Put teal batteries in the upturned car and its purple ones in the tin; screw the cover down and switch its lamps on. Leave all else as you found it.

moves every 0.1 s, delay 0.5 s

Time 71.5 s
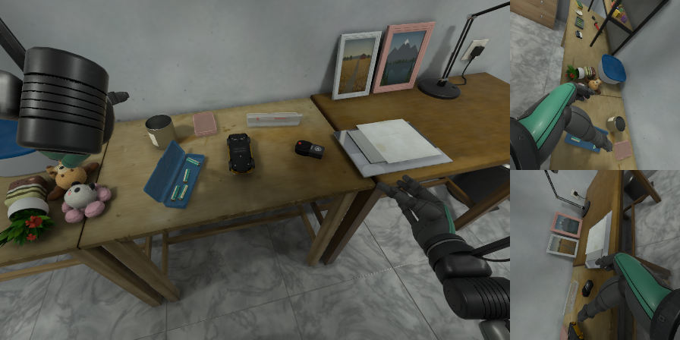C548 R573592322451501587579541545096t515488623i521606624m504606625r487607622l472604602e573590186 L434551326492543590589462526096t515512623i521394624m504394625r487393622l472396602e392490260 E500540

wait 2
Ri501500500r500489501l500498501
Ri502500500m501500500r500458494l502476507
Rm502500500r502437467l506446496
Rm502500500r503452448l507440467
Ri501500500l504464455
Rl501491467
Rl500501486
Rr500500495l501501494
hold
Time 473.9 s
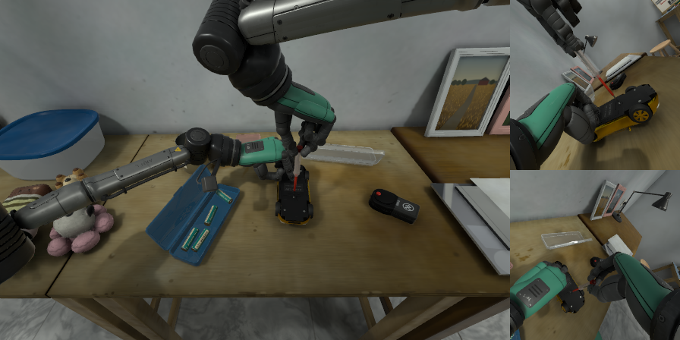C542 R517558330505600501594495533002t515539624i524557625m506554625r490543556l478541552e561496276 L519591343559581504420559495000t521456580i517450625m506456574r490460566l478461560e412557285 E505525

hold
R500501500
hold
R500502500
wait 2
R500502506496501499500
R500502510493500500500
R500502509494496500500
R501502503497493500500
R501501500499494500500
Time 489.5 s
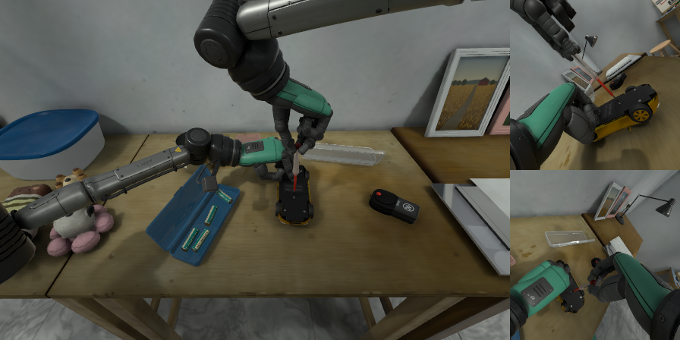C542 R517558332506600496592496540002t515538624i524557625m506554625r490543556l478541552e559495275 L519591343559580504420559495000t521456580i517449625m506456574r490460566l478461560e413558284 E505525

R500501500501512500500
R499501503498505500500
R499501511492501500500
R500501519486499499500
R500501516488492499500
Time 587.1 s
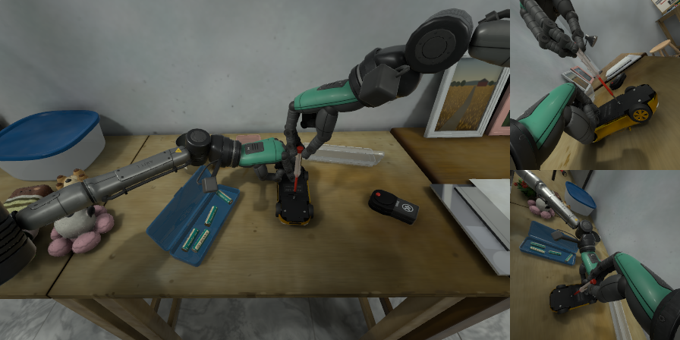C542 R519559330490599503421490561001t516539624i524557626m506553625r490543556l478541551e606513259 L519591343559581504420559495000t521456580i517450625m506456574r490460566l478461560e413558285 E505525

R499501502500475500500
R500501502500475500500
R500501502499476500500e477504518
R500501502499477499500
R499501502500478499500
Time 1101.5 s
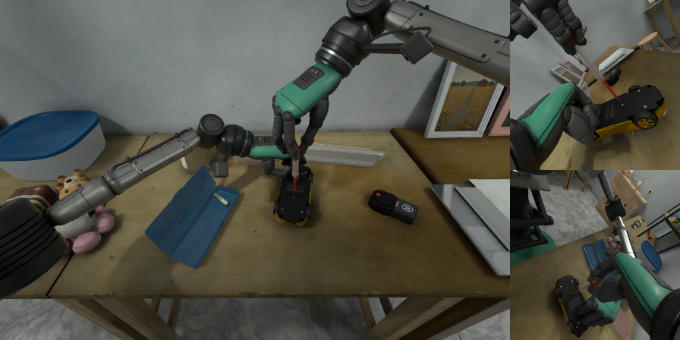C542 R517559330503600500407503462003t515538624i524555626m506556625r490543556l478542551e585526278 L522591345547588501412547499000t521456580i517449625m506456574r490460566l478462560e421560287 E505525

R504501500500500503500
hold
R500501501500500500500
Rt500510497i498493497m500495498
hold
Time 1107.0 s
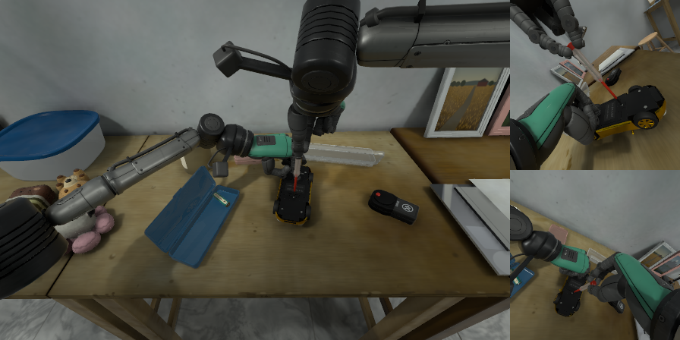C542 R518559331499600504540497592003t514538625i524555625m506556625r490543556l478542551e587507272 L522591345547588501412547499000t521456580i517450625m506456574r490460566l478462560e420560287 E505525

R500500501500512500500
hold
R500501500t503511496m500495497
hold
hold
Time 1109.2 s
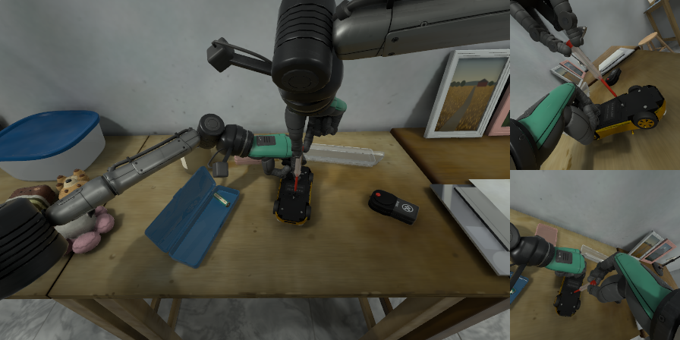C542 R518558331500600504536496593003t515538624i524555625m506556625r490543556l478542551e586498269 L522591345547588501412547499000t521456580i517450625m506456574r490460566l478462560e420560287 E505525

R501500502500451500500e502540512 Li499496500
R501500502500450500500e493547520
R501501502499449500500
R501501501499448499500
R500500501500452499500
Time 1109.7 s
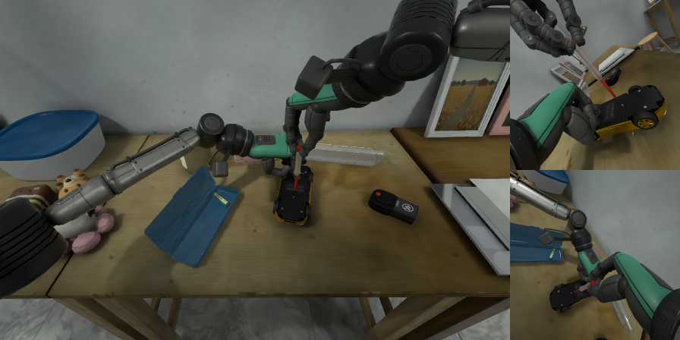C542 R518558331497600503444496583003t515538624i524555625m506556625r490543556l478542551e604510260 L522591344547588501412547499000t521456580i517450625m506456574r490460566l478462560e420560287 E505525

R499500500500459500500
R499500500499469500500
R499500500499477499500e477497512
R500500500499487499500
R500500500500494499500
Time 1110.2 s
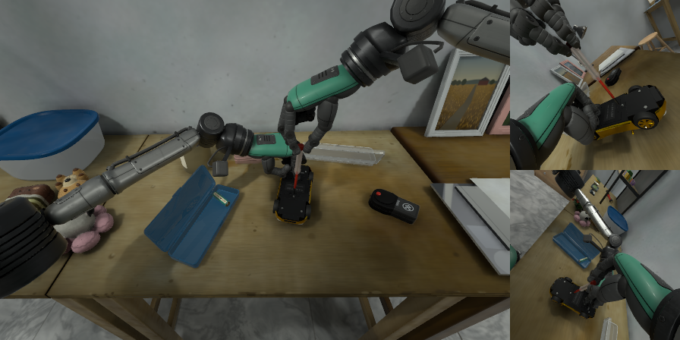C542 R519557331497600501401497511003t515538624i524555625m506556625r490543556l478542551e599526269 L522591344547588501412547499000t521456580i517450625m506456574r490460566l478462560e420560287 E505525

R500501500t501511496i498493497m500496498
hold
hold
R500500499
R501500498500499500500
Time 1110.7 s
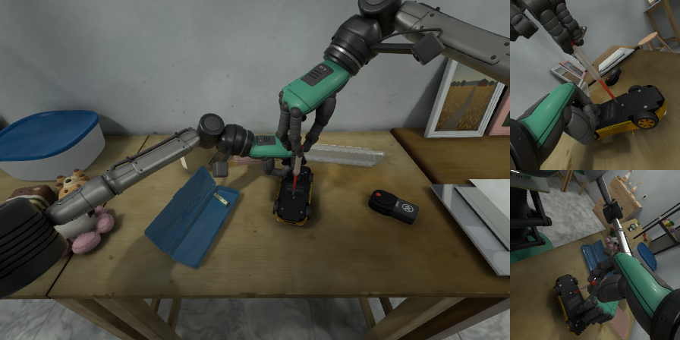C542 R519558331497600500408497461003t515538624i524555625m506556625r490543556l478542551e587528278 L522591345547588501412547499000t521456580i517450625m506456574r490460566l478462560e420560287 E505525

R501500498
R501500498500499500500
Li500497500
hold
hold
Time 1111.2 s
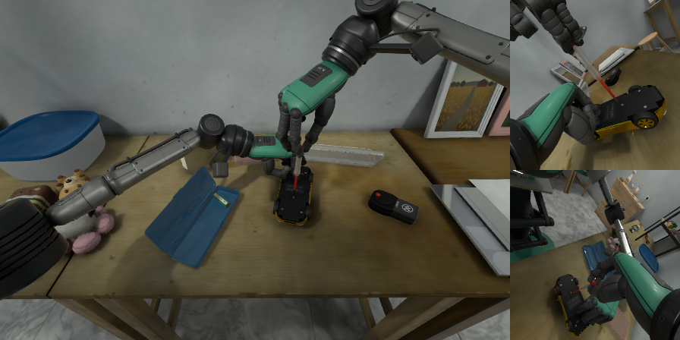C542 R519558331498600500409498460003t515538624i523555625m506556625r490543556l478542551e586528278 L522591345547588501412547499000t521456580i517449625m506456574r490460566l478462560e420560287 E505525

R499500500
Li499497500
R499501500 Li499497500
R499501501
hold
hold
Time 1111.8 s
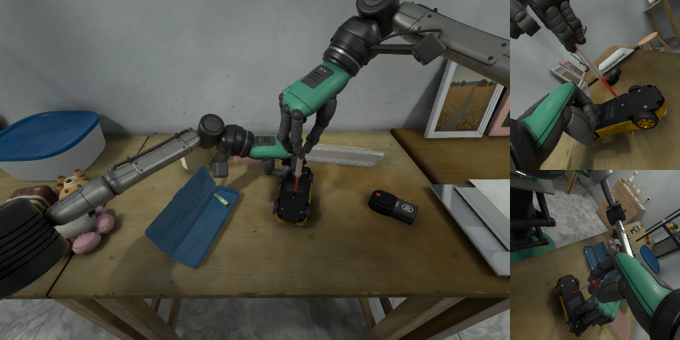C542 R519558331498600500409498458003t515538624i523555625m506556625r490543556l478542551e587528278 L522591345547588501412547499000t521456580i517450625m506456574r490460566l478462560e420560287 E505525

hold
hold
hold
hold
R500500499
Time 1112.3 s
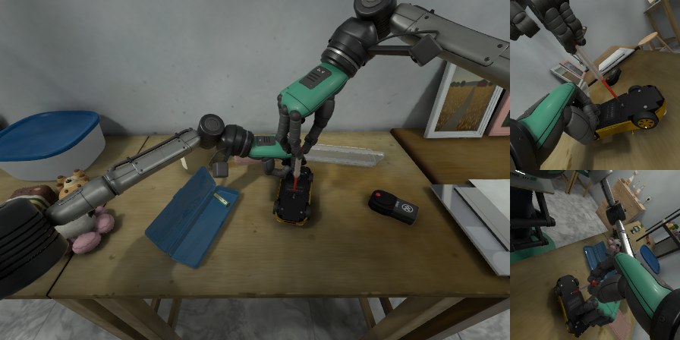C542 R519559331498600500409498458003t515538624i523555625m506556625r490543556l478542551e586528278 L522591345547588501412547499000t521456580i517450625m506456574r490460566l478462560e420560287 E505525

hold
R500501500
hold
R500501500
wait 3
R497501500500500498500
R494501500500499496500
R494501500500495495500
R496501500500492496500
R498501500500496498500
R500501500500501500500
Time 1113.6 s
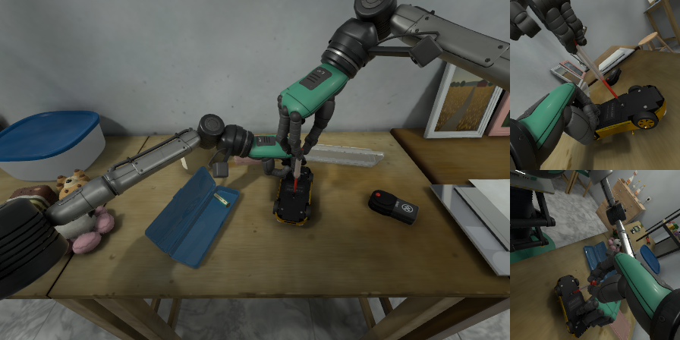C542 R519559331498600500409498458003t515538624i523555625m506556625r490543556l478542551e586528278 L522591345547588501412547499000t521456580i517450625m506456574r490460566l478462560e420560287 E505525

R509501501500503507500
R517501502499501512500
R515501502499499510500
hold
R500501500499505501500
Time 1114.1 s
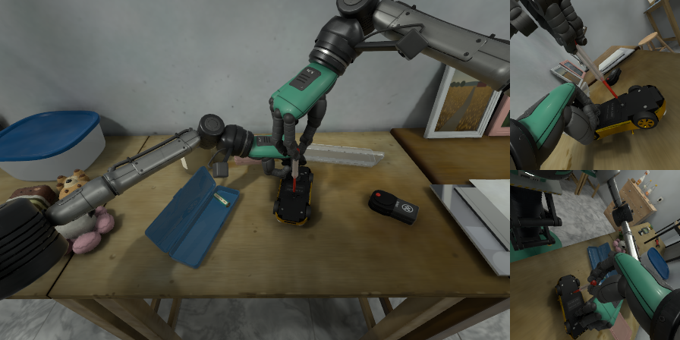C542 R517559330504600500412503452003t515538624i523555625m506556625r490543556l478542551e582527280 L522591345547588501412547499000t521456580i517450625m506456574r490460566l478462560e420560287 E505525

R499501500499512500500e512499494
hold
R499501500500503499500
R491501499500500494500
R484501499501500488500
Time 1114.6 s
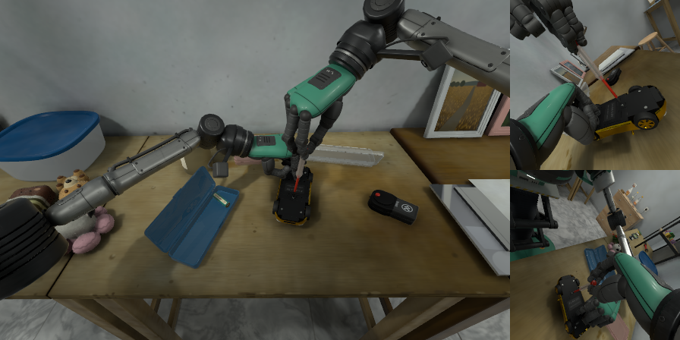C542 R521559331492600499412493453003t515538624i523555625m506556625r490543556l478542551e587530278 L522591345547588501412547499000t521456580i517450625m506456574r490460566l478462560e420560287 E505525

R486501499501500490500
hold
R500501501500498499500
R501501500500495500500
R504501501500496503500
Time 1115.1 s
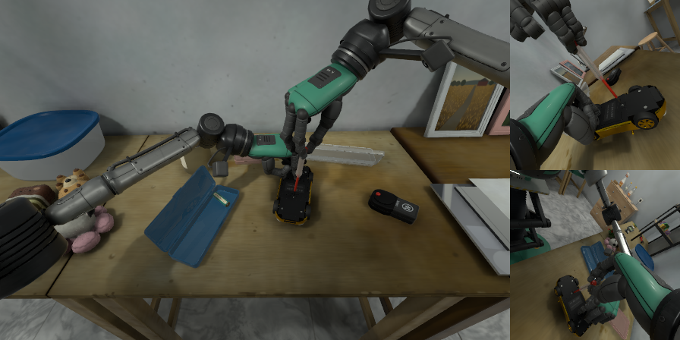C542 R520559330495600499407495463003t515538624i523555625m506556625r490543556l478542551e589529277 L522591344547588501412547499000t521456580i517450625m506456574r490460566l478462560e420560287 E505525

R508501501499498506500
R508501501499500505500
hold
hold
hold
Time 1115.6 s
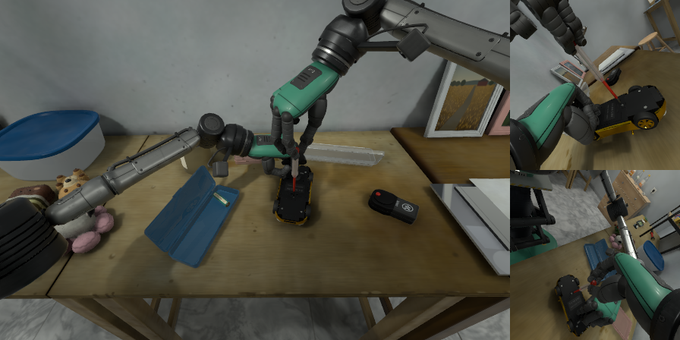C542 R516559330504600500409503460003t515538624i523555625m506556625r490543556l478542551e584527279 L522591345547588501412547499000t521456580i517450625m506456574r490460566l478462560e420560287 E505525

R497501500500500498500
R495501500501499496500
R494501500500496496500
R495501500500493497500
R497501500500496498500
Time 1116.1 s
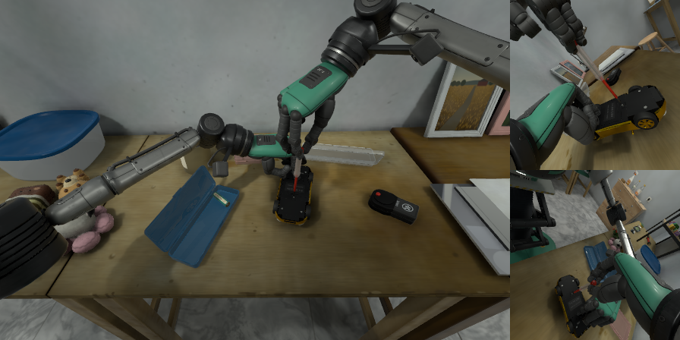C542 R519559330498600499409498458003t515538624i523555625m506556625r490543556l478542551e586528278 L522591344547588501412547499000t521456580i517450625m506456574r490460566l478462560e420560287 E505525

R501501501500501500500
R510501501500503506500e514503494
R517501502499502512500
R514501501499499510500
R506501501
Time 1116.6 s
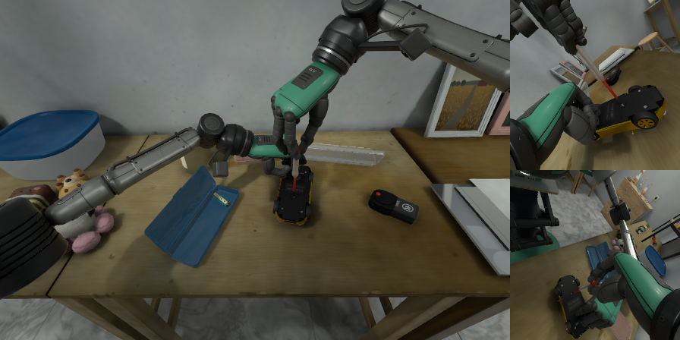C542 R517559330503600500411502454003t515538624i523555625m506556625r490543556l478542551e583527280 L522591344547588501412547499000t521456580i517450625m506456574r490460566l478462560e420560287 E505525

R499501500500504501500
R499501500499511500500
hold
R499501500500502500500
R491500500501498494500
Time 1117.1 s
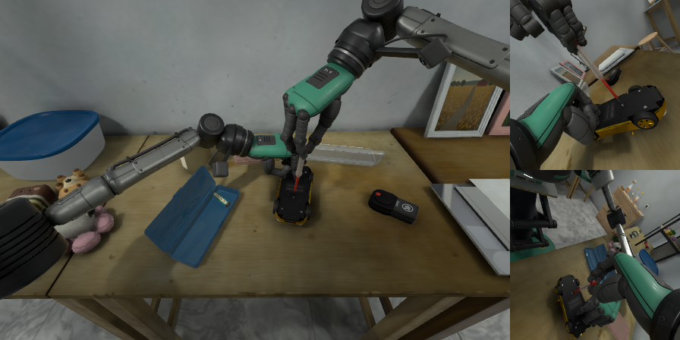C542 R521559331493600499411493455003t515538624i523555625m506556625r490543556l478542551e587529277 L522591345547588501412547499000t521456580i517450625m506456574r490460566l478462560e420560287 E505525

R484500499501499488500
R486500499501501489500
Li499496500
R500500500500499500500t503511497i499494498m499496499
R501500500500496501500
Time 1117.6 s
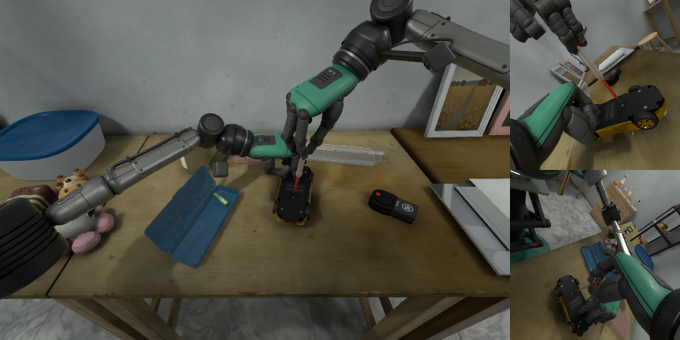C542 R520559331492600499408492462003t514538624i523555625m507557625r490543556l478542551e589530276 L522591345547588501412547499000t521456580i517450625m506456574r490460566l478462560e420560287 E505525

R504500501499496503500
R508501501499498506500
R508501501
hold
hold
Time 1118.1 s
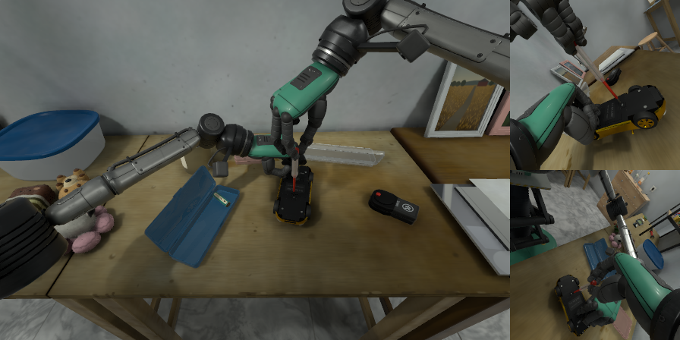C542 R517559330504600500408504462003t515538624i524555625m506557625r490543556l478542551e585527279 L522591344547588501412547499000t521456580i517449625m506456574r490460566l478462560e420560287 E505525

R500501500500500500500
hold
hold
R499501500500506500500e506497497 Li500497500
R499501500500513500500
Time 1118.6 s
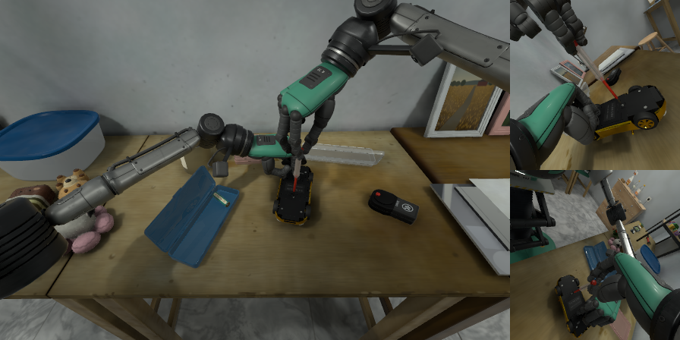C542 R519559330498600499409498458003t515538624i524555625m506556625r490543556l478542551e586529278 L522591345547588501412547499000t521456580i517450625m506456574r490460566l478462560e420560287 E505525

R499500500500521500500
R500501500500528500500
R500501500500537501500e528495481 Li499497500
R499501500500543501500 Li499497500
R499501500500549501500
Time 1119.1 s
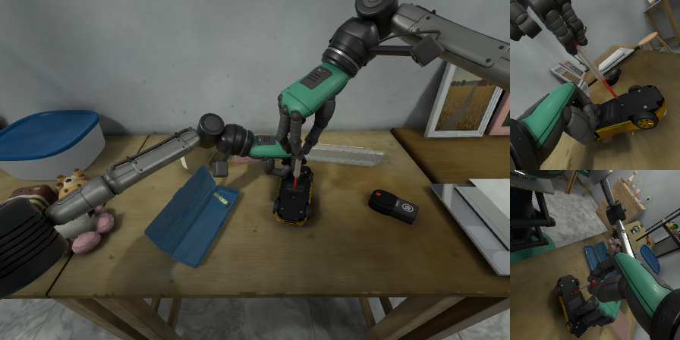C542 R519559330498600500408498461003t515538624i524555625m506556625r490543556l478542551e587528277 L522591344547588501412547499000t521456580i517449625m506456574r490460566l478462560e420560287 E505525

R499501500500552501500
R499501500500553501500e513478484
R498501500500553501500
R498501501500553501500
R499501501500554501500
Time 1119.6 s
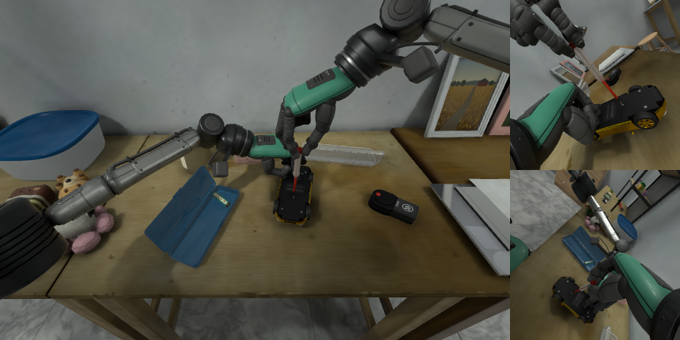C542 R518559331498600501401498513003t515538624i524555625m506556625r490543556l478542551e599526270 L522591345547588501412547499000t521456580i517450625m506456574r490460566l478462560e420560287 E505525

R499501501500555500500e475478515
R499501501501555500500
R499501501501555499500e459480522
R500501501500555499500t501510497i498493497
R500501501500553499500
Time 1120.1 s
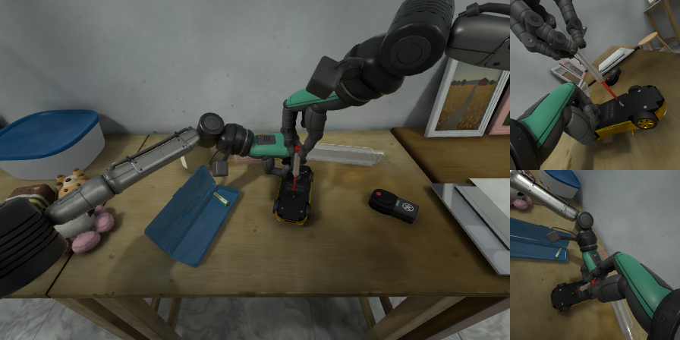C542 R518558331498600502449497586002t515538624i524555625m506556625r490543556l478542551e603517263 L522591344547588501412547499000t521456580i517450625m506456574r490460566l478462560e420560287 E505525

R499501501500549499500e452490517
R499501500500542499500e456480508
R499501500500535499500e459474501
R500500500500527499500e468480499
R500500500500520499500
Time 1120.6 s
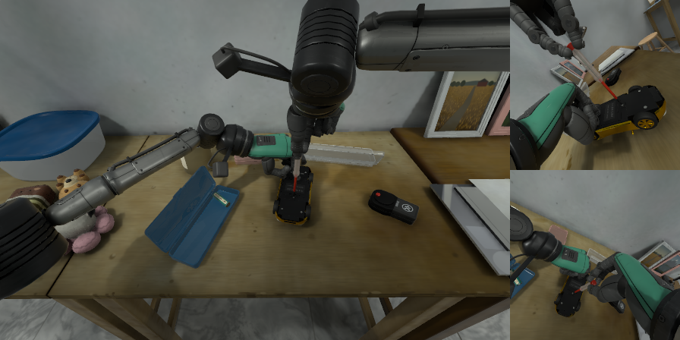C542 R518559331499600504540496591002t515538624i524555625m506556625r490543556l478542551e587508273 L522591345547588501412547499000t521456580i517450625m506456574r490460566l478462560e420560287 E505525

R500500500499511500500
hold
hold
hold
R500499500
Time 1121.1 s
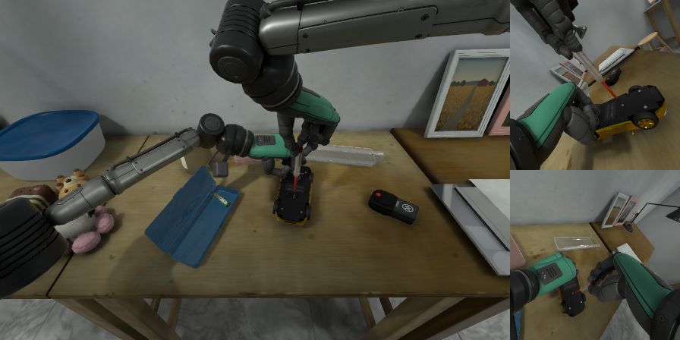C542 R517559331503600505589495545003t514538624i524555625m506556625r490543556l478542551e567500277 L522591345547588501412547499000t521456580i517450625m506456574r490460566l478462560e420560287 E505525

R500498500500499500500
R500497500500493500500e504494496
R500497500501486500500t503511497m501495498
R501498499501477500500
R501499499500469500500
R501500499500459500500e539498486
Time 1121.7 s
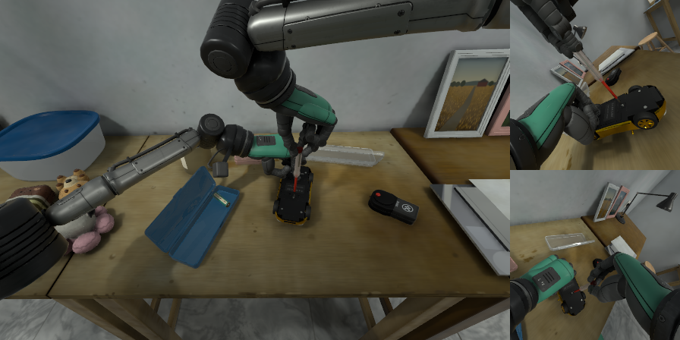C542 R517559331503600504593496536003t514538624i524555625m506557625r490543556l478542551e565500277 L522591345547588501412547499000t521456580i517450625m506456574r490460566l478462560e420560287 E505525

R501500498500451500500
R502500498501445500500e552508478
R502500498501441500500
R502500499500441500500
R502500499500443500500e540525480
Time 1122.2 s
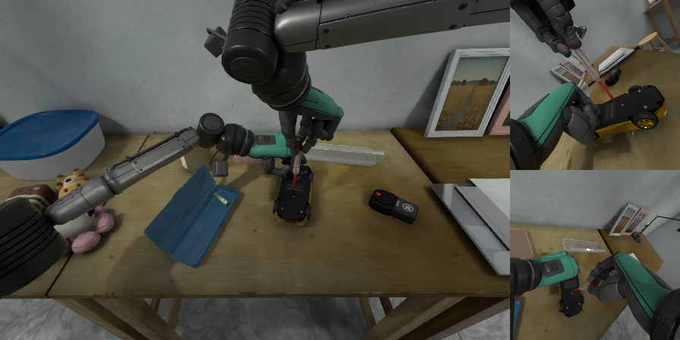C542 R517558331502600505574495567003t515538625i524555625m507557625r490543556l478542551e572497274 L522591344547588501412547499000t521456580i517450625m506456574r490460566l478462560e420560287 E505525

R502500500501447500500
R502499501501450500500
R502500501500452500500
R501499502500452500500e503533509
R501500502500451500500e494543518
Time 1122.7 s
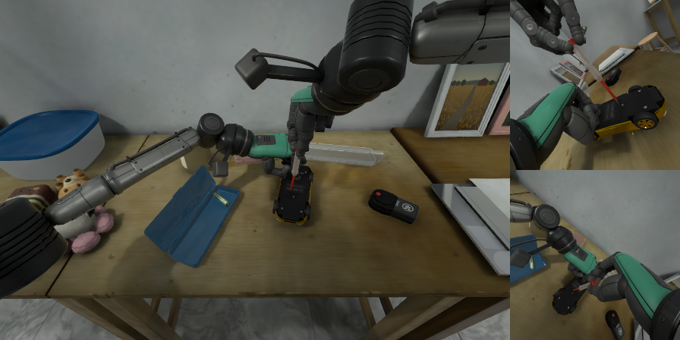C542 R518558330498600504486495599003t515538625i524555625m507557625r490543556l478542551e596503264 L522591344547588501412547499000t521456580i517450625m506456574r490460566l478462560e420560287 E505525

R501501502500450500500e483542525
R502501502499449499500
R500500501499452499500
R499500500500458499500
R499501500500468499500
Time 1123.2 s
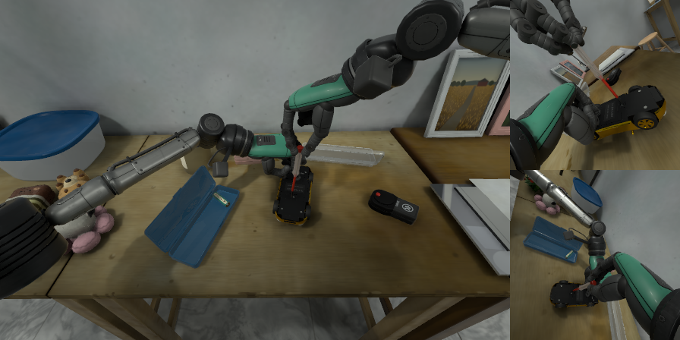C542 R518557330497600503416496553003t515538625i524555625m507557625r490543556l478542551e605516262 L522591345547588501412547499000t521456580i517450625m506456574r490460566l478462560e420560287 E505525

R500500500500476499500e478497513
R500500500499486499500 Li499496500
R500500500500494499500
hold
hold
